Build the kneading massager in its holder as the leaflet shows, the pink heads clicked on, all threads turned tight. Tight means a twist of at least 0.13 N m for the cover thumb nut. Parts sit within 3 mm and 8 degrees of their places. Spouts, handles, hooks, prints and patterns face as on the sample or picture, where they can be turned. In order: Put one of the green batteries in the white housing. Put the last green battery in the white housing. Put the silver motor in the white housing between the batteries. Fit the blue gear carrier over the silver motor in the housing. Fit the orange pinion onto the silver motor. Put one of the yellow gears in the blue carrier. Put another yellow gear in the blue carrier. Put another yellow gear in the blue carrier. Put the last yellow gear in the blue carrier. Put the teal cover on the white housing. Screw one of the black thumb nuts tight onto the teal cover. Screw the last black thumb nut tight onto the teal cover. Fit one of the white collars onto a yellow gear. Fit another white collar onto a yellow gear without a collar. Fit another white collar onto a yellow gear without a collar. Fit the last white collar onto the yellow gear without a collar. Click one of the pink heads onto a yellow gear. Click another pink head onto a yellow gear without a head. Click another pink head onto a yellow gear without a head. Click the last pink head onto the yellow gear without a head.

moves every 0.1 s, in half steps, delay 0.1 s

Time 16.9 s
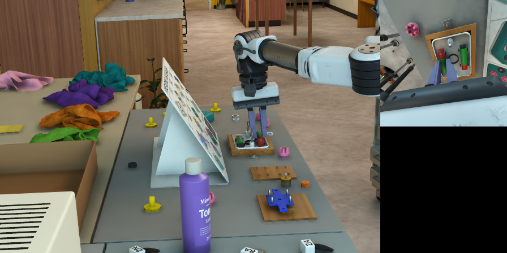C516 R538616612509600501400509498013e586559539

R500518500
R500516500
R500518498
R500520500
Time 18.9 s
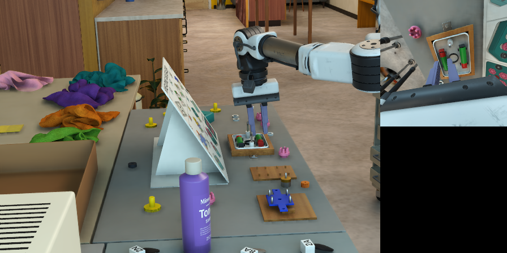C516 R538610609508600500400508505019e588555537

R510456415501540504500e575472465
R512480391501544504513e598484466
R513498372501546504500
R514508364501546504500
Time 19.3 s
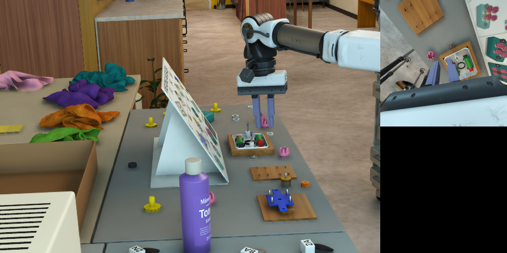C516 R540604589505600499406505534027e606551531

R515514360501546504500
R514514362503546504500
R515514368503546504500
R514516378503542504500
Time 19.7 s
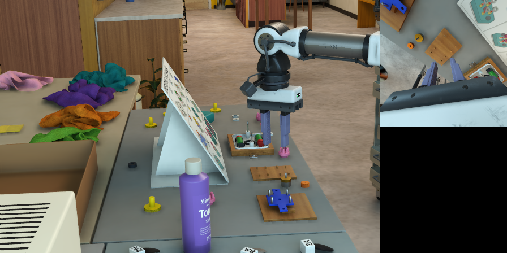C516 R543607561502600500422501562032e627549529

R511522407501534504500
R506526440500524502500
R502518473
hold
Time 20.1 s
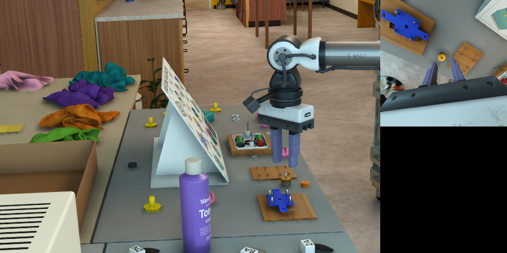C516 R545611547500600501434500575032e633550529

R500500500
R500500500
R500504500
R500518500e500516502
R500532500
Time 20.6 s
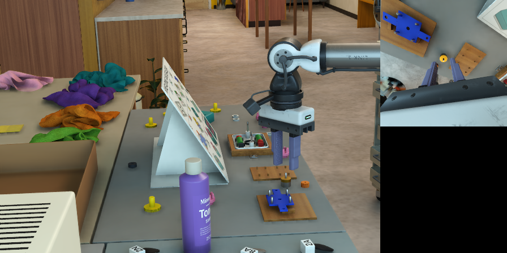C516 R545612546500600500434500575032e633551529

R500538500
R500536500498500500483
R500524500
R500512500
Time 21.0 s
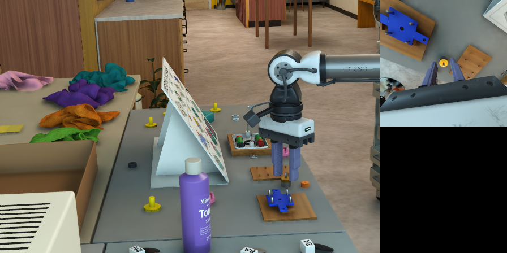C516 R545619546500600500434500575032e633554530

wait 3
R500502500500500500493
hold
hold
R498486512500502500500
R493472530500506500500
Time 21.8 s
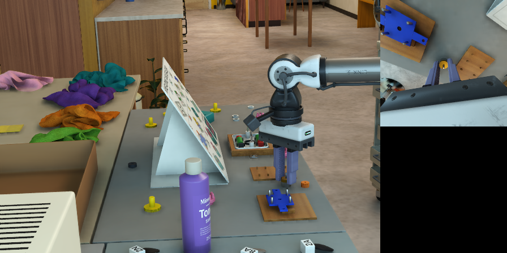C516 R545620546500600499434500575020e633554530

R488464561500514500504
R482464586500520500500
R478466609500526500500
R475466618500530500500e423496501
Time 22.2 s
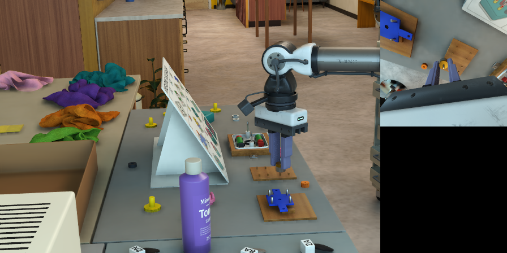C516 R543613557500600499441500580020e628551529

R475466620500532500500
R475468620500532500500
R475468620500532500500
R475472620502532500500
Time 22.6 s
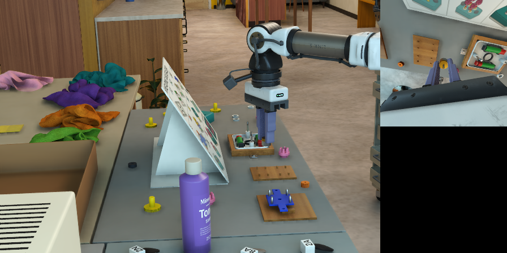C516 R537606585500600499462501592020e606548530

R478486609502532500500
R482504596500532500500e412508531
R486528575500530502500
R489546555502528502500
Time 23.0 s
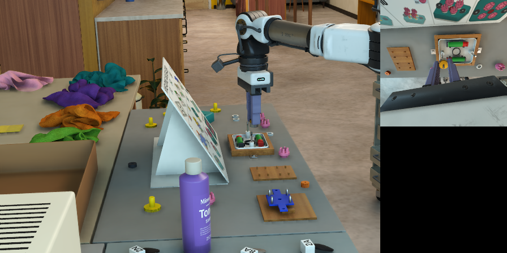C516 R533604606500600499484501599020e588549536

R495552529502520500500
R498548514500514500500
R499530504
hold
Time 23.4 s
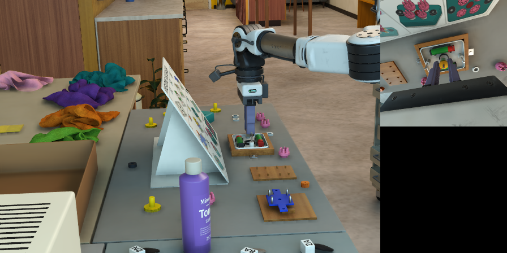C516 R532614612499600499497501600020e584553538

hold
hold
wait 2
R500504500
R500508498502500502500
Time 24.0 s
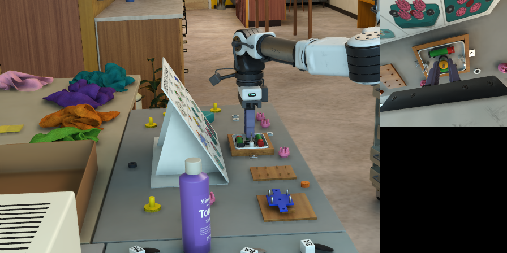C516 R532615612499600499497501600020e585553538

R500510500
R500510500
R500510500
R500510500
